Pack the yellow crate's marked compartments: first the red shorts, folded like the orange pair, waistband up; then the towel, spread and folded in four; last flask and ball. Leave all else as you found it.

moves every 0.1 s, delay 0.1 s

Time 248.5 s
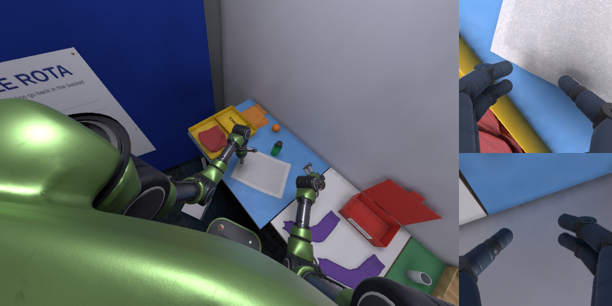C560 R619703339536555575430463561049t500466645i512533647m488532646e556656227 L521713370517594529487531406050t500534646i512467646m488467647e470651296

R488516498501518519500 L498502496501506503500
R486515498500518519500 L499503496501506503500
R484515498500518520500 L499503496501506503500
R482515499499517520500 L498503497500506503500
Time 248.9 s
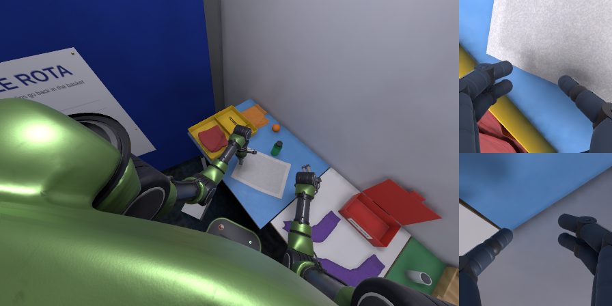C560 R615708338538562569452450572049t500466645i512533647m488532646e558656231 L521714369516595528480531407050t500534646i512467646m488467647e471651295

R481515499498517520500 L498502497500506503500
R479514499497517519500 L498503497500505503500
R477513499496517519500 L498503497500505503500
R474511499495517519500 L499503497500505502500
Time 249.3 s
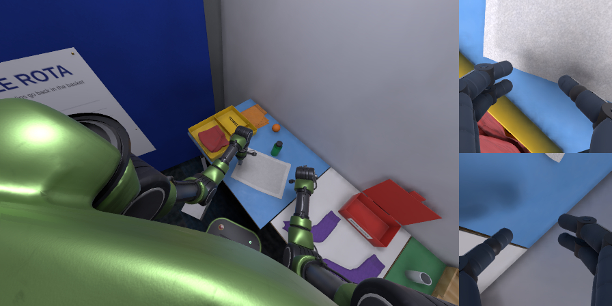C560 R610713338536570561478443579049t500466645i512533647m488532646e559655236 L520715368514595528473531409050t500534646i512467646m488467647e471650296

R472509499494517520500 L499502497500505502500
R470508499492516520500 L499502497501505502500
R469506500491516520500 L499502497501504502500
R467503500490515519500 L499502498501504502500
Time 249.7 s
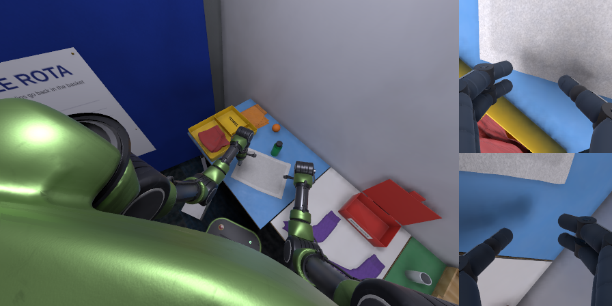C560 R601717337531581550505446584049t500466645i512533647m488533646e560654241 L520716367513595527467530410050t500534646i512467646m488467647e472650296

R466500500489514519500 L499502498500504502500
R464497500488513519500 L499502498
R465495499487512518500 L498502498500503502500
R474494500490509513500
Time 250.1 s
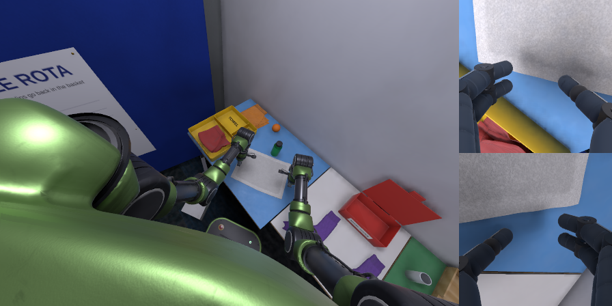C560 R591718337520591536528459587049t500466645i512533647m488533646e562652249 L520717367513596527463530412050t500534646i512467646m488467647e472650295

hold
hold
R498499499
hold
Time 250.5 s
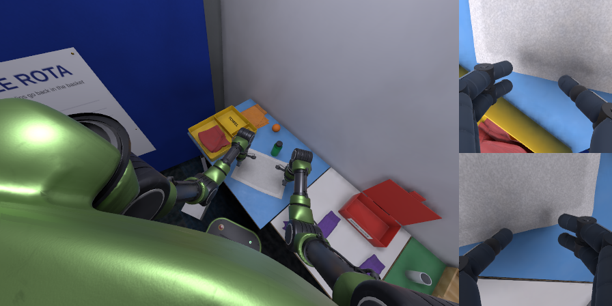C560 R584717337512596527539471587049t500466645i512533647m488533646e563651253 L520718367512596527461529413050t500534646i512467646m488467647e472650295

L500499499
hold
hold
hold
R501500499
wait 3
R500501500499500501500 L500501499499500500500
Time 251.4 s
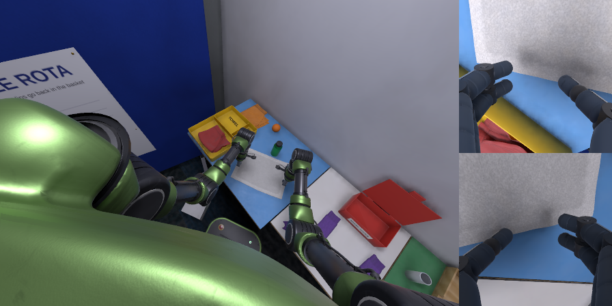C560 R584717337512596527539471587049t500466645i512533647m488533646e563650254 L520718367512596527461529413050t500534646i512467646m488467647e472650295

R500503500497500501500 L500503500497500501500
R500505500496500502500 L500505500496500502500
R500507500495500502500 L500507501494500502500
R501509500494500503500 L500509501493500503500
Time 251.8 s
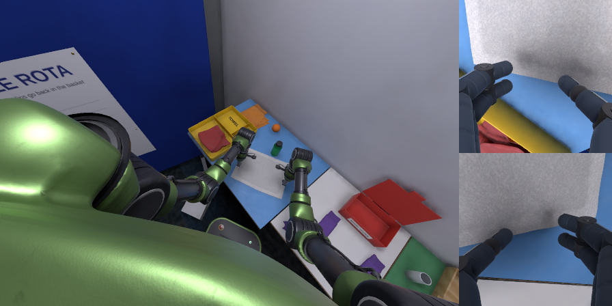C560 R584719337511597524539474588049t500466645i512533647m488533646e563650256 L520719367511597524461526412050t500534646i512467646m488467647e473650297

R501510500493500503500 L501510501493500503500
R501511500492500504500 L500511501492500504500
R500511500492500504500 L500511501492500504500
R500512500491500504500 L500511500492500504500
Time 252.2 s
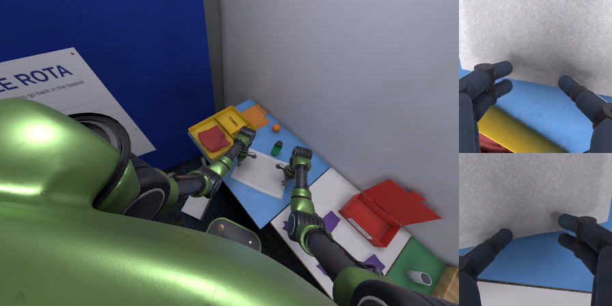C560 R585722337507598516540482590049t500466645i512533647m488533646e565648261 L520722367507598516460518410050t500534646i512467646m488467647e476647302

R500512500492500504500 L500512500492500504500
R500512500492500503500 L500512500492500503500
R500511500493500503500 L500511500493500503500
R500510500494500503500 L500510499494500502500
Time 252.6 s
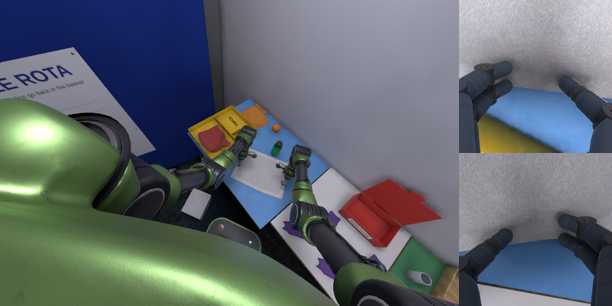C560 R585726337503600507541492591049t500466645i512533647m488533646e568643268 L520726367503600507459508409050t500534646i512467646m488467647e480643309

R500508500495500503500 L500508499495500502500
hold
hold
hold
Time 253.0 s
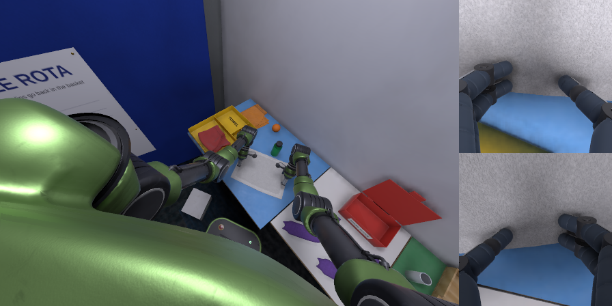C560 R585729337501600502541498591049t500466645i512533647m488533646e570639275 L520729367501600502459502409050t500534646i512467646m488467647e484638315

Lm500500499
Rm500501500
Rt500499501
Rt500503500i500496500m500496500 Lt500496500i500504500m500504500
Rt500505500i500495500 Lt500495500i500505500
Ri500495500m500495500 Lm500504500
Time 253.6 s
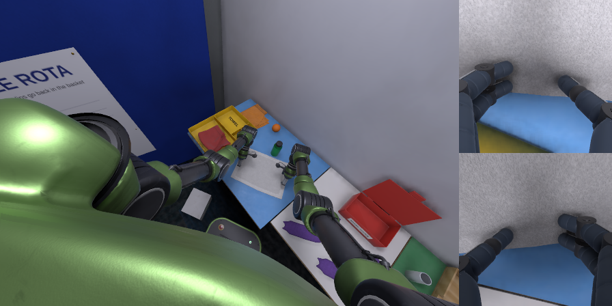C560 R585729337500600502541498591047t500467645i512531647m488531646e570638276 L520729367501600502459502409047t500533646i512469647m488468646e484638316

Rt500505500i500495500m500495500 Lt500495500i500505500m500504500
Rt500504500i500495500m500495500 Lt500495500i500505500m500504500
Rt500504500i500495500m500495500 Lt500495500i500505500m500504500
Rt500504500i500495500m500496500 Lt500495500i500505500m500504500
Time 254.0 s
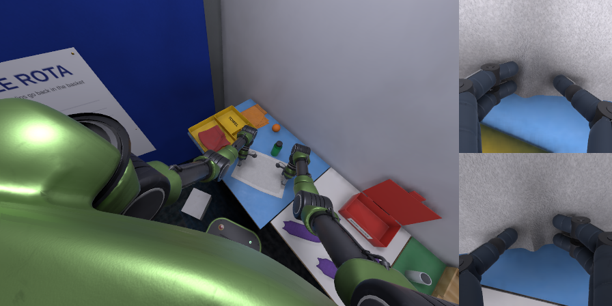C560 R585729337500600502541498591037t500472645i512526647m488526646e570638276 L520729367501600502459502409037t500528645i512474647m488473646e484638316

Rt500504500i500495500m500496500 Lt500495500i500505500m500504500
Rt500504500i500495500m500496500 Lt500495500i500505500m500504500
Rt500504500i500495500m500496500 Lt500495500i500505500m500504500
Rt500504500i500495500m500496500 Lt500495500i500505500m500504500
